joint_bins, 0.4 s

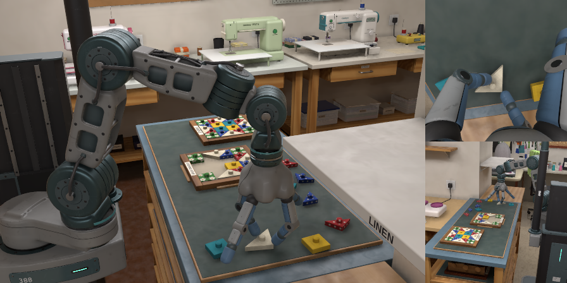R joints -53 -14 12 103 0 65 32, 307 468 38, 0 0 -100, 83 56 0, 30, tips 0 -24 158, 124 0 138, 0 25 157, -124 0 138. Torso joints 499. Base. Camera 991 192 547, -89 23 -39, 26 96 -4

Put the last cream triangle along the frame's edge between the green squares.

128 128 129 129 128 126 128 10 128 131 128 128 128 128 128 126 127 128 128 128 128 128 128 128
